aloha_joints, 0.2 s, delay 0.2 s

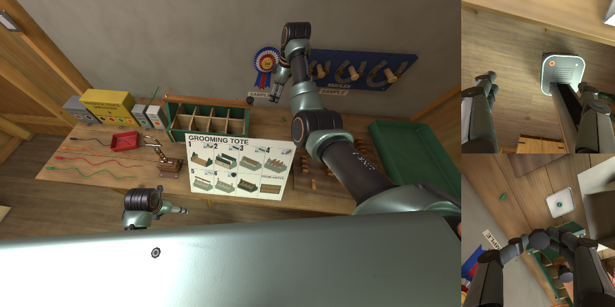R joints 61 1 50 0 -110 -150, 674 -242 264, 0 0 -100, -86 51 0, 27, tips 0 -22 145, 12 21 147, -12 23 146. L joints -31 6 128 5 -96 94, 251 255 29, 0 0 -100, 0 -100 0, 126, tips 0 75 145, 12 -74 147, -12 -74 147. Torso joints 837. Base. Camera 120 -4 742, 50 -3 -87, -6 -100 0
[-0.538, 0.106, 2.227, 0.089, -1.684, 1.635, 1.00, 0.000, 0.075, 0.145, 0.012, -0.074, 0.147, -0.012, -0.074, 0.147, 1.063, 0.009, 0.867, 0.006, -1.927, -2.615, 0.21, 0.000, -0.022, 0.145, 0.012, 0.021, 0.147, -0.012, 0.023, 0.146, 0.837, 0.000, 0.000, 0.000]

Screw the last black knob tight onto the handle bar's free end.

[-0.538, 0.106, 2.227, 0.089, -1.684, 1.635, 1.00, 0.000, 0.075, 0.145, 0.012, -0.074, 0.147, -0.012, -0.074, 0.147, 1.170, -0.159, 0.751, -0.058, -1.924, -2.796, 0.09, 0.000, -0.008, 0.140, 0.012, 0.009, 0.143, -0.012, 0.012, 0.143, 0.837, 0.000, 0.000, 0.000]
